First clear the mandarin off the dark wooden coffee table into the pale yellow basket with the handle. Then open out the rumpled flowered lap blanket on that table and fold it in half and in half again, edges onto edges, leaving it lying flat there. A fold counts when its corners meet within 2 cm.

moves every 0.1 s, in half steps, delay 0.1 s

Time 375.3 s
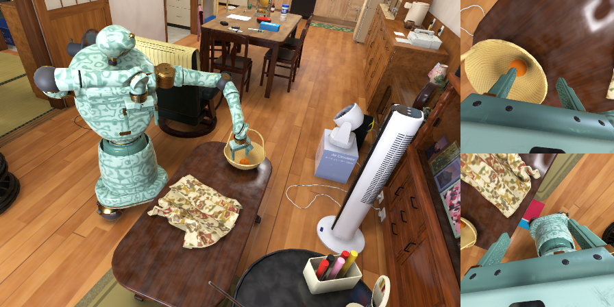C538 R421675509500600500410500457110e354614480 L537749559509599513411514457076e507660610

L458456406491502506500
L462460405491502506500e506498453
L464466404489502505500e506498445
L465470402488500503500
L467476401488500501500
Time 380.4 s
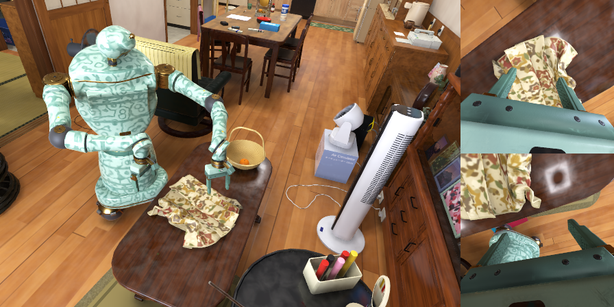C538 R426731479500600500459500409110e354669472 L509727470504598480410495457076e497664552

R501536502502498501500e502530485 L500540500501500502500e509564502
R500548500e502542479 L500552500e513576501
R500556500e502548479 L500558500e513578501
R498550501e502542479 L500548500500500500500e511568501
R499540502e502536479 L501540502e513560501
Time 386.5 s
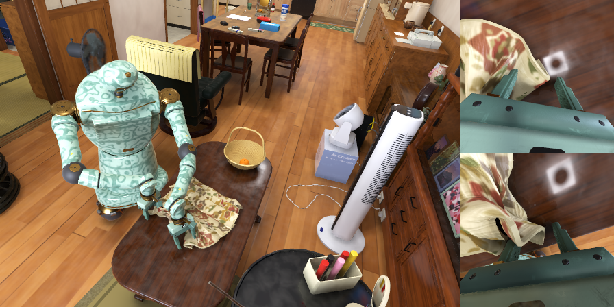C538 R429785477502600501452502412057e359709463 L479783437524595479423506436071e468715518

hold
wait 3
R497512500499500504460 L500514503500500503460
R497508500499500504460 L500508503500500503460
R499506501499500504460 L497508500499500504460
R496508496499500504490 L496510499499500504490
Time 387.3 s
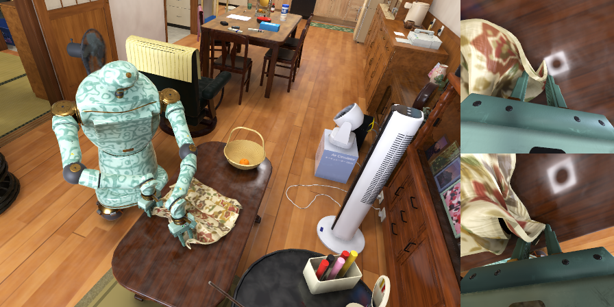C538 R429784478502600501452502412019e360709463 L479783438525595480423506436032e469716519

R494508494497502503491 L494510497499500504490
R493508496497502503491 L497512500500500503490
R497508497499500504493 L499512501500500503491
R497510497500500503494 L499512501500500503493
L497512500499500504494
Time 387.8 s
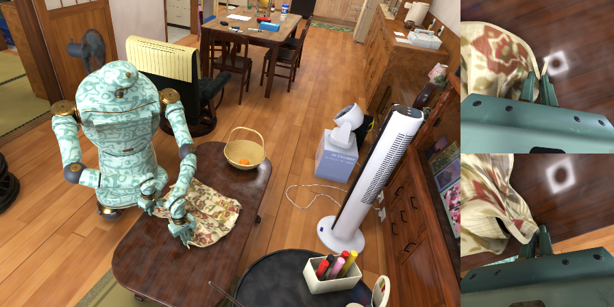C538 R429784478501600501452501412006e360709463 L479783438524595480423506436010e469715519

L497512500499500504495
L497512500
hold
R496508496
R496504496 L497508500
R496500496500500503490 L497502500
R496492496 L497496500
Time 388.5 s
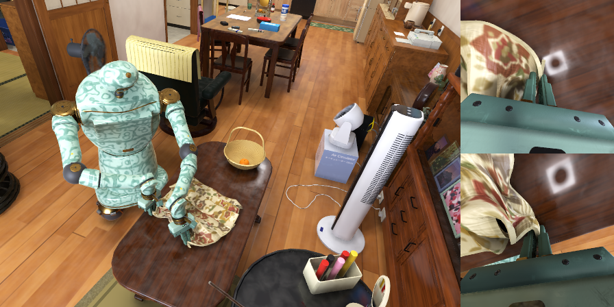C538 R429784478501600501452501412006e360709463 L479783438523595479423505436007e470716519

R497482497499500501500 L499484499499498501500
R497462494 L507464496496496504500
R499442490499498499500 L516444493493492507500
R500420486499494496500 L524424490490488513500
R499408482499492496500 L528410486487484515500e541464507
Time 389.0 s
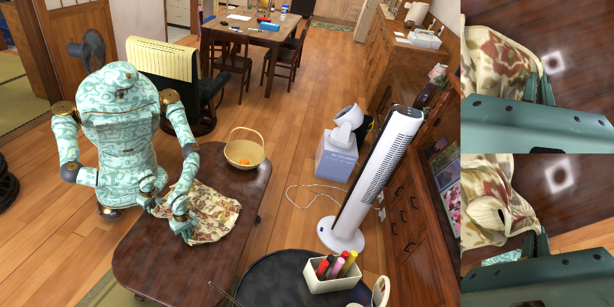C538 R428776476501600500452500412003e358704461 L481775436521595477425501434006e473714520

R497398480497492494500 L534400483486484517500
R497396480497494494500 L534400483486484517500
R499396479497494494500 L533398485484484518500
R500394477497492494500 L535398485483484517500
R504394482496494490500 L534398483482486515500
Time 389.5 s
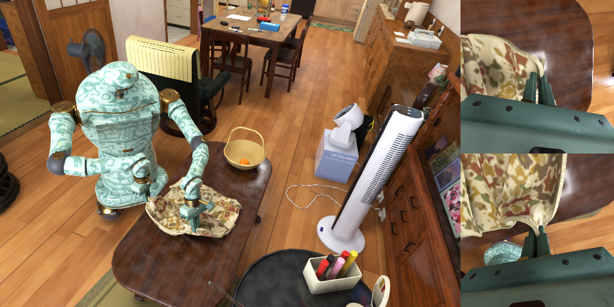C538 R428749470507600498458501409003e353687455 L489749432511594467437480424006e483704522

R507394482494496486500 L533394482477486514500
R509396483493496484500 L530394482474488511500
R511394483492498480500 L530394482470488510500
R511392483493498479500 L531392480470490510500
R511392483492498480500 L533392482470490510500
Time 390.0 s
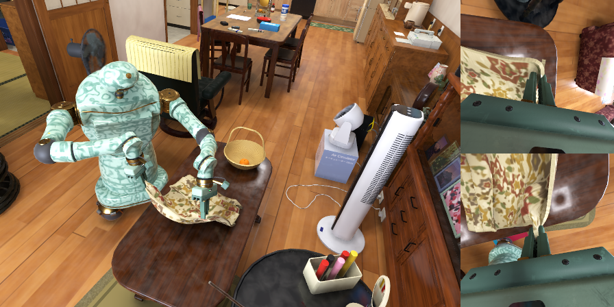C538 R430720465521598493462501407003e348672454 L498720427505585448451457425006e490695525

R511394483492498480500 L531394483470490510500
R511392486493498479500 L530392485470490510500
R509388489493498479500 L523388486472492508500
R506390494493498476500 L517388492470494507500
R504390499495498475500 L510388499470494507500e514470511
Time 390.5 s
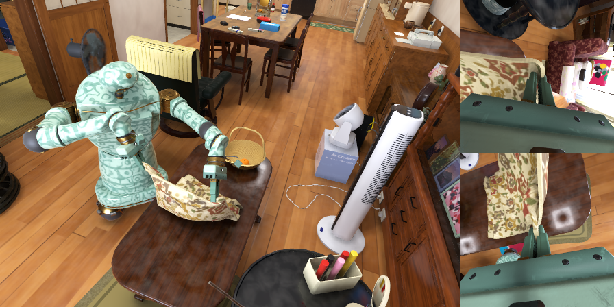C538 R433691461539591487464502407003e343659455 L506691423503569427461434436006e493686526

R501388501495498475500 L504388501470496507500
R500386506495498475500 L500386503472498505500
R500394506496500476500 L500394503475498505490
R500434503499500484500 L500434503484498504500
L500478500493500501500
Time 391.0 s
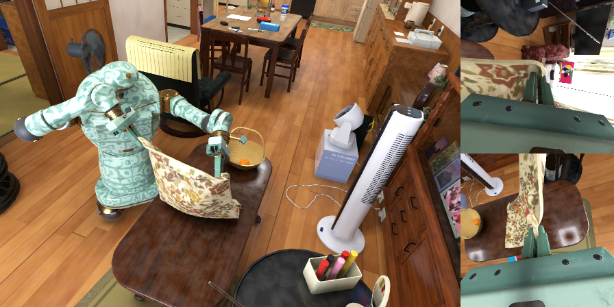C538 R434661461559579484466506406003e338650457 L508661423502548412467417454005e495677528

hold
R499500501
L499496504
hold
hold
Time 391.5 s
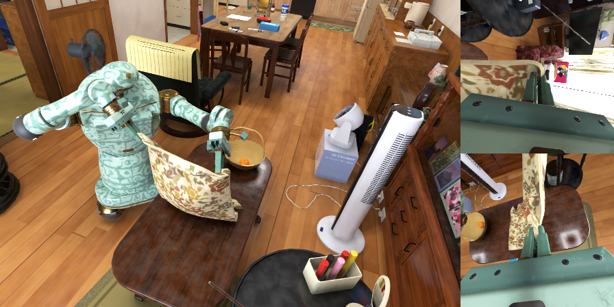C538 R434658461561577484467507406003e337650457 L508658423502545411468416457005e495677528

hold
hold
hold
hold
hold
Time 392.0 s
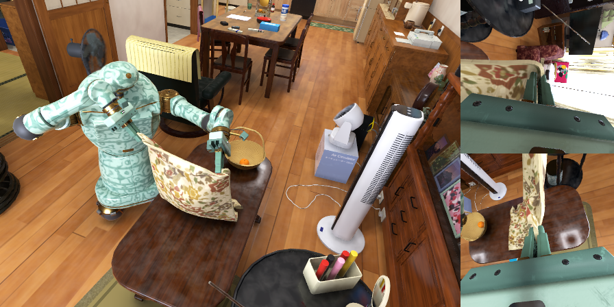C538 R434658461561577484467507406003e337650457 L508658423502545411468416457005e495677528

hold
hold
hold
R501452507500498486500 L501452507489498503500
R506406514500498475500 L506406514477498506500
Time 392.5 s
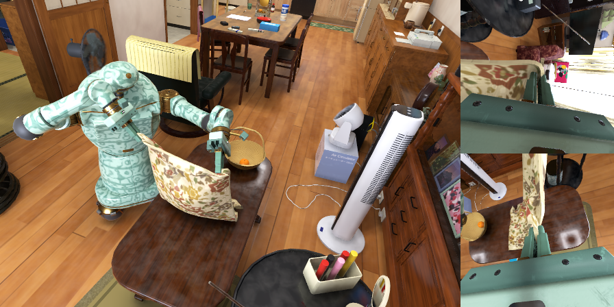C538 R434658461561577484467507406003e337650457 L508658423502545411468416457005e495677528

R508388526504498468500 L508386523475498505500
R514394531507496465500 L514394528475498505500
R515402530509496463500 L518402530476498504500
R517402534510494465500 L518402535476498504500
R521406547513492465500 L521406544477500506500
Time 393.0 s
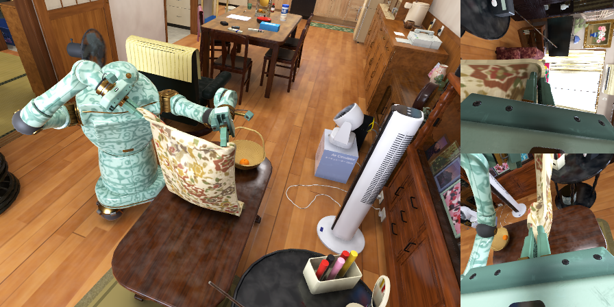C538 R438632466581558489473521406003e337645459 L511632429502526403472407475005e496670530

R527416555514492466500e524500504 L527418552480500506500
R534430565516490468500e530502504 L535428564486498506500
R536440574517488469500e535506504 L538440572489498506500
R538444581519486470500e538504507 L539444579490500504500
R539450579517486472500e537504509 L541452578490500504500
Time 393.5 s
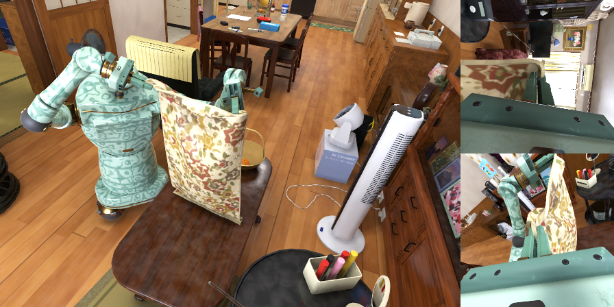C538 R445611482595532503489540409003e344644461 L519611444502510401477403490005e500664537

R539458579517486475500e545504512 L541458578491500506500
R538468578516486479500 L539466577493500504500
R536476577513488482500 L538474575494500503500
R535480572514488483500 L536480571494500503500
R532480567513488485500 L532480564494500503500
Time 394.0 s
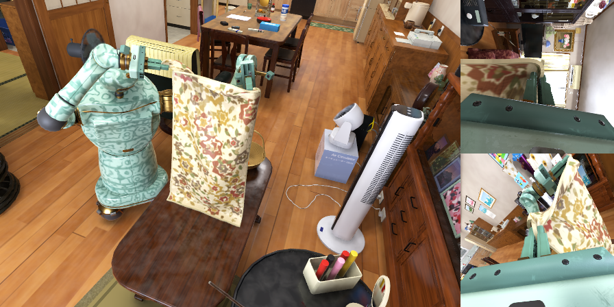C538 R456601503598511518510554416003e356644465 L530601465502503400481402497005e506662548

R527478558511490486500 L528476557494498503500
R518474541509492486500 L520474543
R510472527507492487500 L513470527496500501500
R504470516507494490500 L507470516
R503470511507496490500 L504470510497500500500
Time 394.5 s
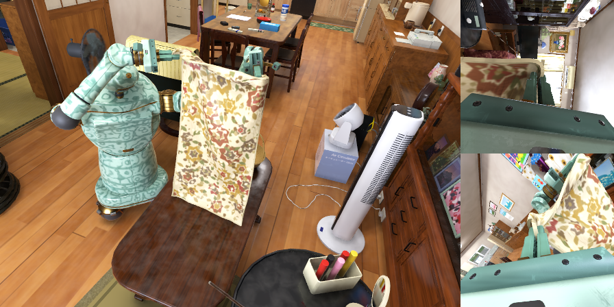C538 R463595516596497527524560423003e365645470 L536595479502499400482402501005e507659554

R501474513504498490500 L500472508496500499500
R500480508504498493500 L500478506
R500488503 L501488504497498500500
hold
R497498503
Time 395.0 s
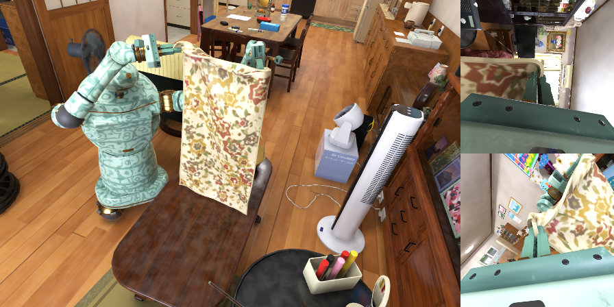C538 R464590518595490529529562427003e368644472 L537590481502497400482402503005e506654553

hold
hold
hold
L499496501
R497498503
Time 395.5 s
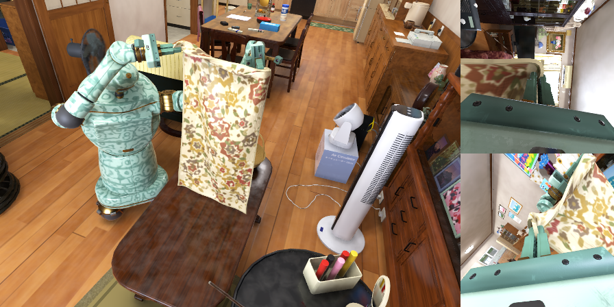C538 R464590518595490529529562427003e368644472 L537590481502497400482402503005e506655553

hold
hold
hold
hold
hold
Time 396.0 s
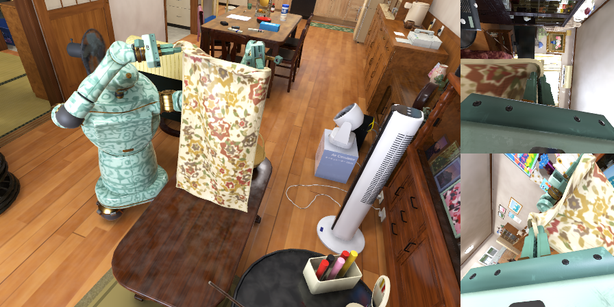C538 R464590518595490529529562427003e367644472 L537590481502497400482402503005e506654553

hold
hold
hold
hold
hold
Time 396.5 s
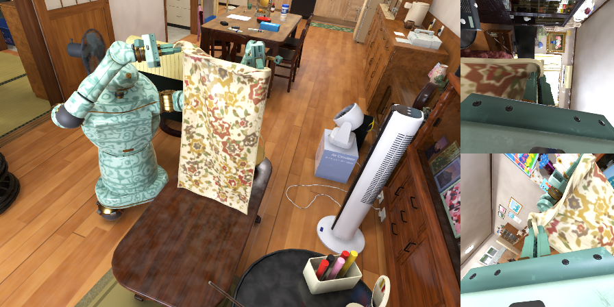C538 R464590518595490529529562427003e367644472 L537590480502497400482402503005e506654553

hold
hold
hold
hold
hold
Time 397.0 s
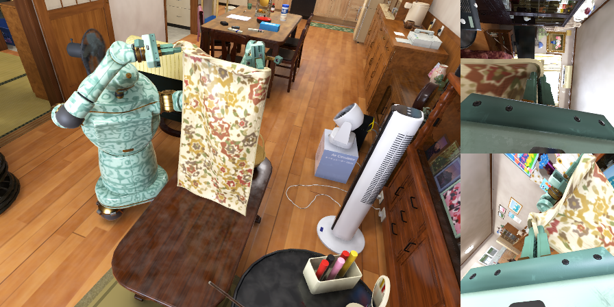C538 R464590518595490529529562427003e367644472 L537590481502497400482402503005e506654553

hold
hold
hold
hold
hold
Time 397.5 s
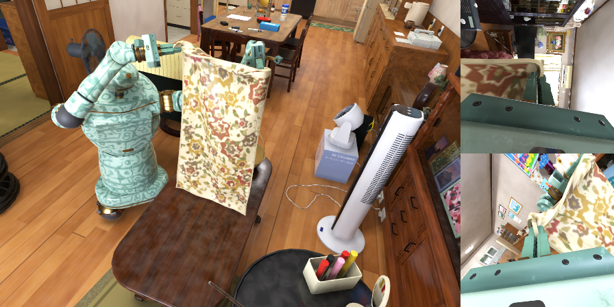C538 R464590518595490529529562427003e367644472 L537590480502497400482402503005e506654553

hold
hold
hold
hold
hold
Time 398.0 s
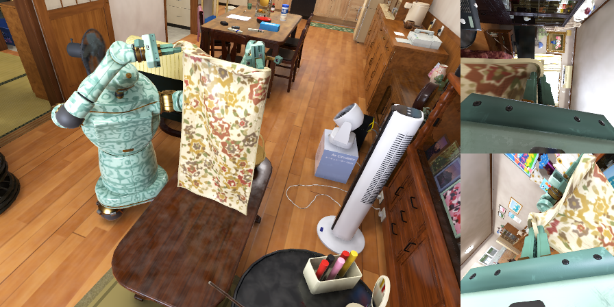C538 R464590518595490529529562427003e367644472 L537590481502497400482402503005e506654553

hold
hold
hold
hold
R496500499 L496498499
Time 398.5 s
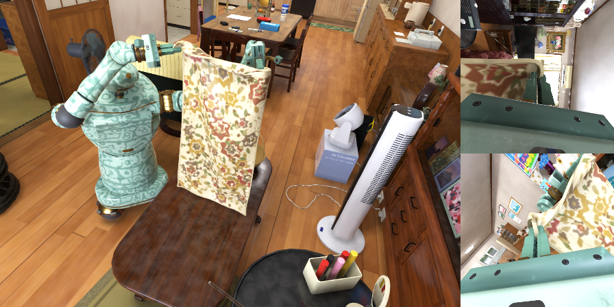C538 R464590518595490529529562427003e367644472 L537590480502497400482402503005e506654553

R486508480496502504500 L486508480500500500500
R473518456490506510500 L473518456503500500500
R462530433487510515500 L462528433504500499500
R454538422486514520500 L454536419504500496500
R451540416483516523500 L451540413506500497500
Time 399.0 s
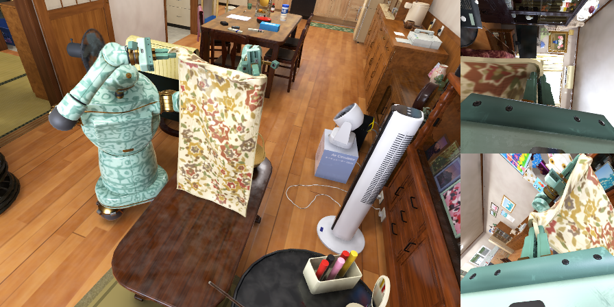C538 R459594509597498525521559422003e361645467 L532594471502499400482402501005e505657549

R451542413481516524500 L450542415506500497500
R455548418483514525500 L452546421506502497500e487518467
R459552425483514528500 L457552428506502497500
R464556435483514531500 L464556438507502499500
R466558440483514531500 L466558443507504499500
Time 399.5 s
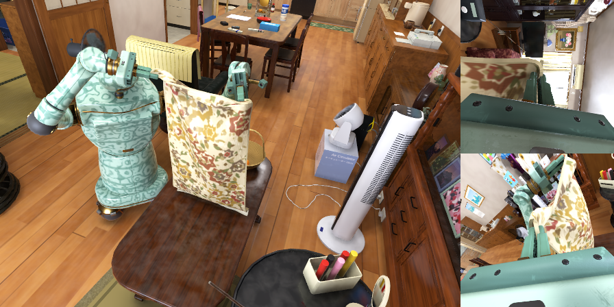C538 R447607486597522510498547412003e347646461 L521607448502505400479402495005e501664540

R468560442483514531500 L469560443509504497500
R469564443484512532500 L468564442510502496500
R466568443487512532500 L466568443509502494500
R465574442490512532500 L466576443511502492500
R466582440491512531500 L466582440514500489500
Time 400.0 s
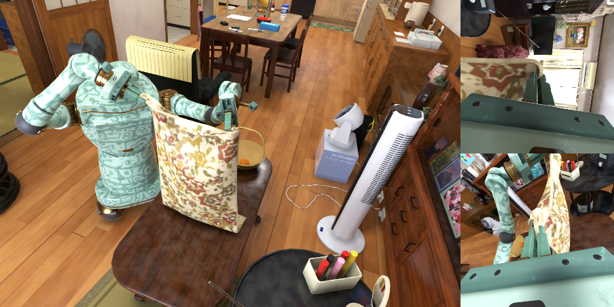C538 R439625470587550494477530407003e339646459 L512624432499513401476404488005e498671532

R468586442494510531500 L468584442513498487500
R468586442496508530500 L466586443513500485500
R466586440496508530500 L466586443513500485500
R466588440497506528500 L468586445510500485500
R466588443498504527500 L469588443509500483500
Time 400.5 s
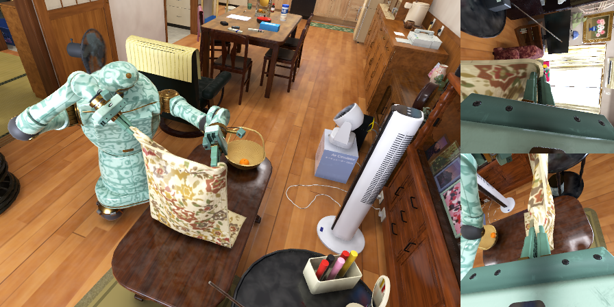C538 R430648453568571484462515409003e333651456 L503648415501525403465409476005e491678525

R469590446500500523500 L471588445507500482500
R469588446501498521500 L468588447504498482500
R469590446503498523500 L469590449503500480500
R472588449504498521500 L471590450503500480500
R476592453503498520500 L472592460504500482500
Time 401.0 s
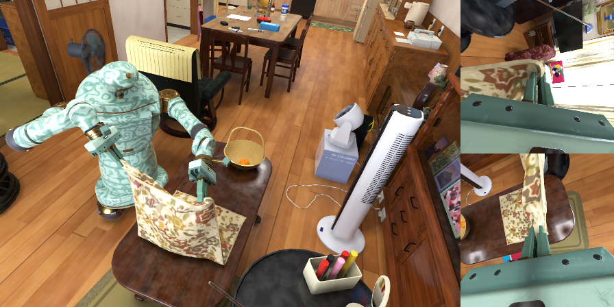C538 R422673437551585484460507409003e330661453 L495673399506530405451418471005e482685517

R479596459501498518500 L475596472507500484500
R487602467503500517500 L480600489509502486500
R492606474504500516500 L482606498510502487500
R494606477504500516500 L483606503511502489500
R493606476504500516500 L483606506511502489500
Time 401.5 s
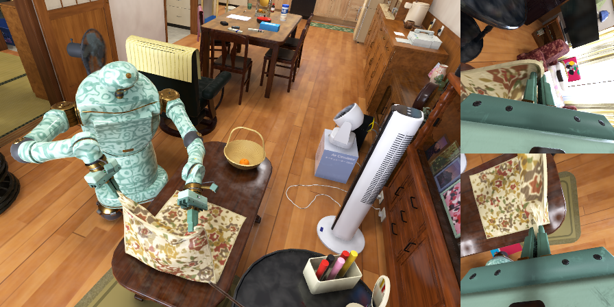C538 R418701426536592488461504408003e331673451 L489701392510536407439428466005e475694514

R493604479504502513500 L486604508511502489500
R496602482503502511500 L486600511513502490500
R499596487501500510500 L487594515513502490500
R501594493503500509500 L493590521514502492500
R503592497501500507500 L497586525513502493500
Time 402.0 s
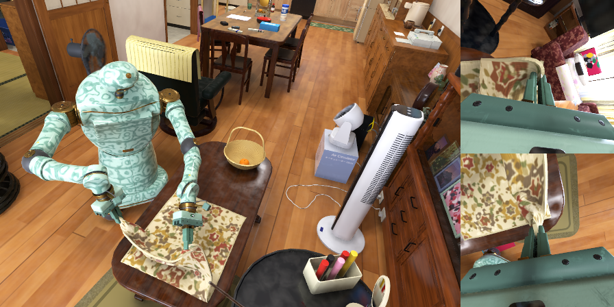C538 R417730421525597492460503408003e336686451 L485729394511545412432438460005e472705515

R503588497500500506500 L498582527513500493500
R504586499500500503500 L500578528514500494500
R504588499501500504500 L498580530514500494500
R504586499501500504500 L498580530513500493500
R503584500500500503500 L498576527513500493500
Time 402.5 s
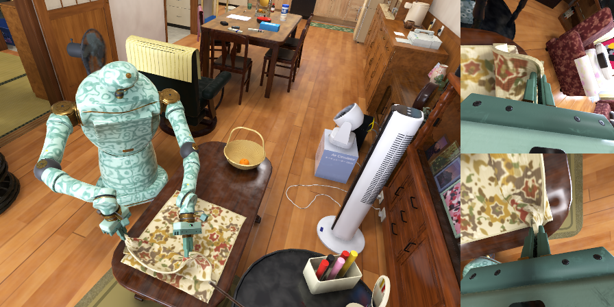C538 R418755420519598494460502408003e341699454 L485753402514555418429448453005e470713518

R503572500500502503500 L500566523511502494500
R503552500500502503500 L498550518510502496500
R501526501 L499524510
L499504504
hold
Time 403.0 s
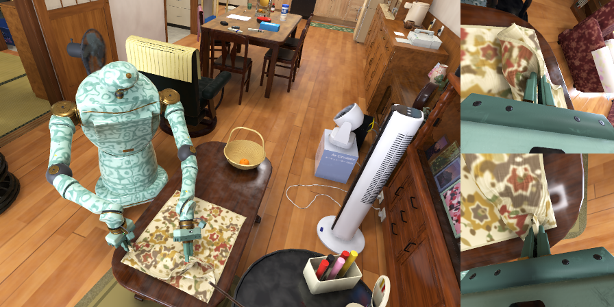C538 R419772420516598495459502409003e347706458 L485769407515562423426455450005e467717519

hold
hold
hold
R501498499 L500498500
hold
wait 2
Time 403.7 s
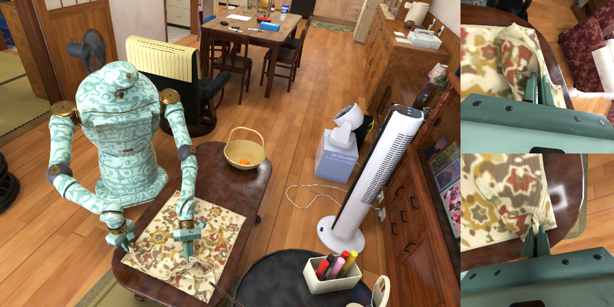C538 R419772419517598495459502409003e347706458 L485769407515562423426455450005e467717518

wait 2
R500498500500500500540 L499498501500500500540
R500498500500500500540 L499498501500500500540
R501498501500500500540 L501498501500500500540
R499498501500500500527 L500496500500500500529
R499498501
hold
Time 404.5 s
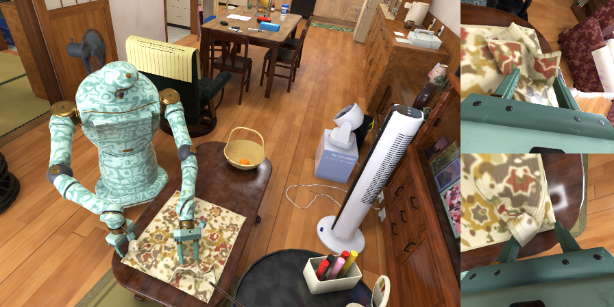C538 R419772419517598495459502409070e347706458 L485768407515562423426455450070e467717518

hold
hold
hold
hold
hold
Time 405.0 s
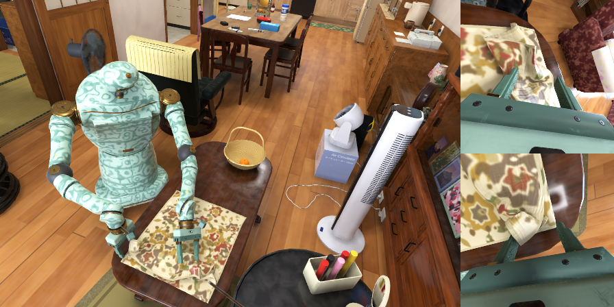C538 R419772419516598495459502409070e347706458 L485769407515562423426455450070e467716518

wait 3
R499470501 L499478510
R497442503 L497454520
R496418507e479458481 L498432530500498500500
R497412514500496500500e479452481 L501426538
R507428533499492499500 L515438547504496501500
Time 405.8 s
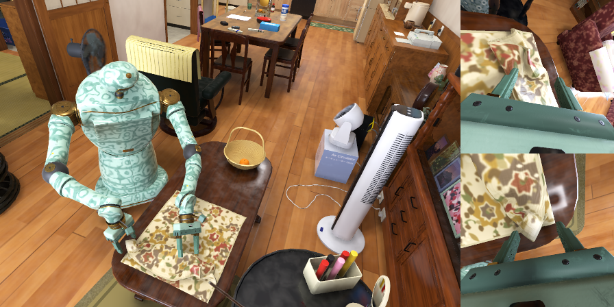C538 R418762420517598495459502409070e344701455 L484760410516562423427455449070e475719524

R518454555500486497500 L532460553511494503500e546490533
R529480578500480494500 L548484557517490503500e545488531
R540498595499476493500 L559500563520488506500e539490531
R543510601499476493500 L563510567521486504500
R545508602499474493500 L567510568521486504500
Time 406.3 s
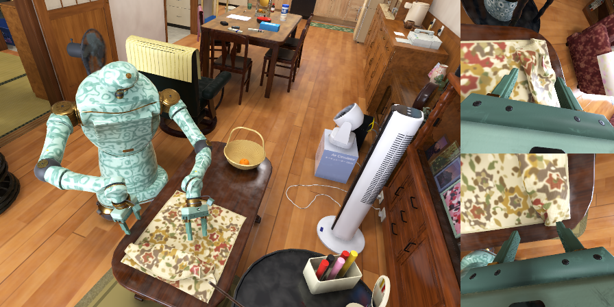C538 R424752436521598496473502404070e341698454 L494752425519571432432460439070e487718534

R543508604499474493500 L567510568523486506500
R543510604499474493500 L566510567523488506500
R543510604499474493500 L563508567521488504500
R543508601499474493500 L563508567523486503500
R543508604499474493500 L565508568523486503500
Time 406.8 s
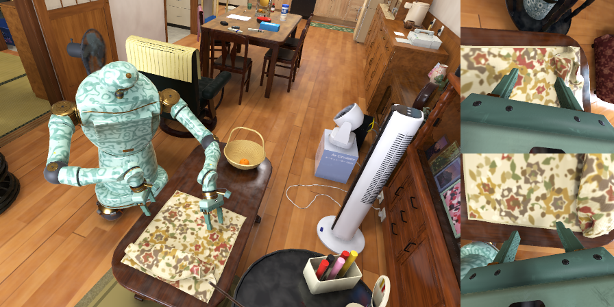C538 R436754464528596500497501400070e348703457 L511755444523583450442470424070e496715543

R543508601499474493500 L565508568521486504500
R542508602499474493500 L565508568521486504500
R542510602499476493500 L562508565521486504500
R542510602499476493500 L560506567521486504500
R540508598499476493500 L560506567521488504500
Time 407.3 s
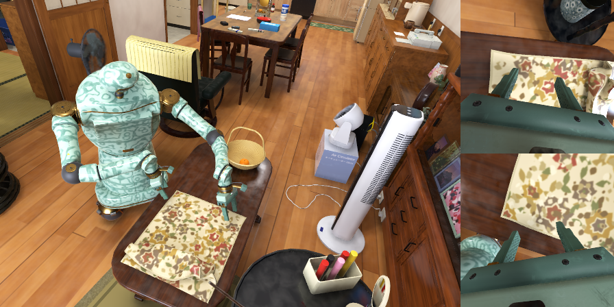C538 R447757492533594506521499402070e360708463 L528757462525592470454484413070e501712549

R533506582499478493500 L551506554517490503500
R525504562500484494500 L538504541513492501500
R514502534500492497500 L520500523508496500500
L506498509
hold
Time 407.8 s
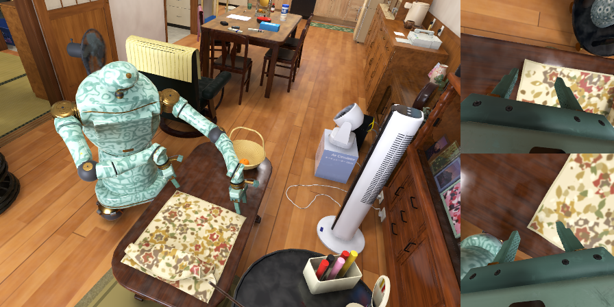C538 R455759512537592511537496407070e371711471 L540759475524596486462496408070e503709551

hold
R501524504 L499524501
R503552509500502500500 L496550501500502500500
R503574511 L494574503
R501582510500502500500 L496582504500502500500
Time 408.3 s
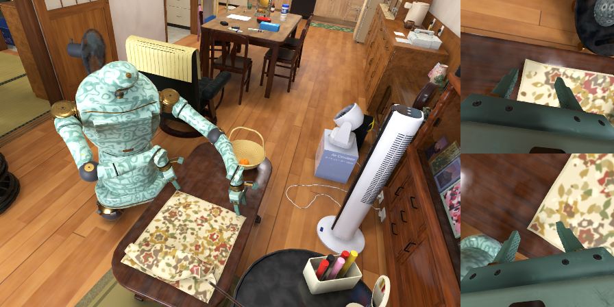C538 R456764513537592511537497407070e371714473 L540764475524596486461496408070e502711551

R501576507 L497574503
R500562506499502501500 L499560501499502499500
R500540503 L499540501
R499524501 L499524501
hold
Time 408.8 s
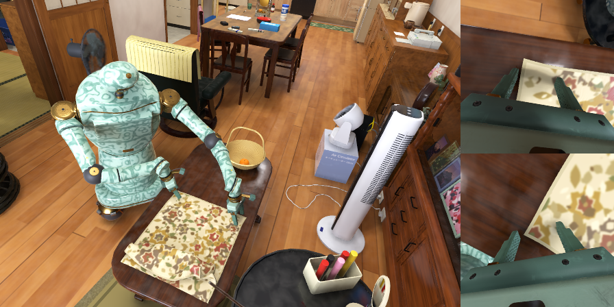C538 R456783515536593510536497407070e370724480 L539783476524596486460496409070e498717549

L499506501
L499506501501500501500
R499504501
hold
hold
